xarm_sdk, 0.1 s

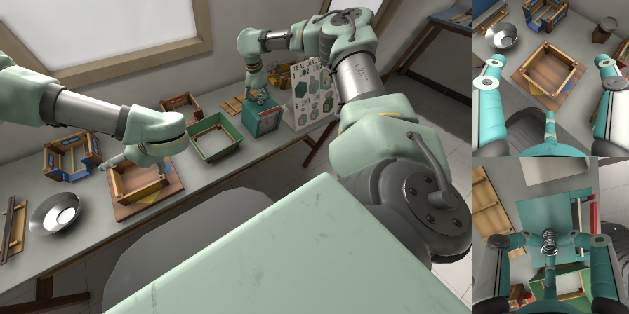R 565 -452 158, -6 -26 -96, -75 65 -13, 20, tips 0 -19 132, 16 8 132, -16 9 132. L 465 69 233, 56 43 -70, 81 -47 36, 142, tips 0 82 146, 71 -41 147, -71 -41 146. Base. Camera 87 -39 634, 47 -28 -84, -51 -86 0
right.set_servo_cartesian([565.4, -451.8, 158.4, -172.2, -13.7, -133.1])
right.set_gripper_position(121)
right.move_thumb(0.0, -18.8, 132.1)
right.move_index(15.6, 8.1, 132.2)
right.move_middle(-15.7, 8.8, 132.0)
left.set_servo_cartesian([465.3, 69.3, 233.3, 152.9, -37.8, 77.4])
left.set_gripper_position(850)
left.move_thumb(0.0, 81.8, 146.5)
left.move_index(71.1, -41.2, 146.7)
left.move_middle(-71.2, -41.3, 146.3)
base.move(0.0, 0.0, 0.0)

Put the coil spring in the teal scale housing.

right.set_servo_cartesian([566.2, -449.3, 156.5, -172.5, -12.9, -133.0])
right.set_gripper_position(32)
right.move_thumb(0.0, -14.2, 129.3)
right.move_index(7.2, 3.7, 127.2)
right.move_middle(-8.0, 5.3, 127.9)
left.move_index(70.9, -41.8, 146.9)
left.move_middle(-70.2, -40.6, 146.4)
base.move(0.1, -0.2, 0.0)
